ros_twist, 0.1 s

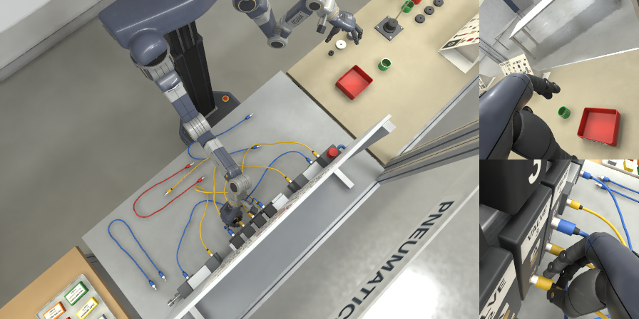R 650 -357 916, 38 8 -92, -2 -100 -9, 3, tips 14 34 124, 29 53 126, 6 50 124, -10 42 56, -22 42 51. L 408 451 1154, 17 13 -98, -77 -60 -21, 96, tips 15 12 123, 24 -106 124, 6 -106 125, -10 -40 66, -21 -39 60. Base. Camera 679 -373 2173, -17 16 -97, 68 74 0

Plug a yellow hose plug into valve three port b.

right_twist: {linear: {x: -0.052, y: -0.005, z: -0.013}, angular: {x: 0.00, y: 0.00, z: 0.00}}
right_gripper: {position: 0.000}
right_thumb: {thumb_x: 0.000, thumb_y: 0.000, thumb_z: 0.000}
right_index: {index_x: 0.000, index_y: 0.000, index_z: 0.000}
right_middle: {middle_x: 0.000, middle_y: 0.000, middle_z: 0.000}
right_ring: {ring_x: 0.000, ring_y: 0.000, ring_z: 0.000}
right_little: {little_x: 0.000, little_y: 0.000, little_z: 0.000}
left_twist: {linear: {x: 0.009, y: -0.001, z: -0.003}, angular: {x: 0.00, y: 0.00, z: 0.00}}
left_gripper: {position: 0.096}
left_thumb: {thumb_x: 0.000, thumb_y: 0.000, thumb_z: 0.000}
left_index: {index_x: 0.000, index_y: 0.000, index_z: 0.000}
left_middle: {middle_x: 0.000, middle_y: 0.000, middle_z: 0.000}
left_ring: {ring_x: 0.000, ring_y: 0.000, ring_z: 0.000}
left_little: {little_x: 0.000, little_y: 0.000, little_z: 0.000}
cmd_vel: {linear: {x: 0.003, y: -0.001}, angular: {z: 0.01}}
